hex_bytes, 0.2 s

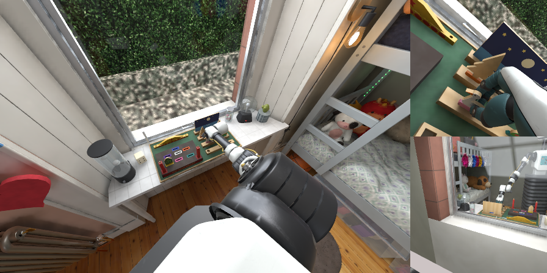R 28 761 636, 0 100 -1, -47 1 88, 1, tips 15 39 124, 24 54 126, 6 55 125, -10 40 62, -21 39 56. Base. Head -47 49. Camera 1549, 0 76 66, 100 0 0

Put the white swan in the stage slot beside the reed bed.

8B97E270085C812800FFF800800800800800800800800800800800800800800800800800800800800
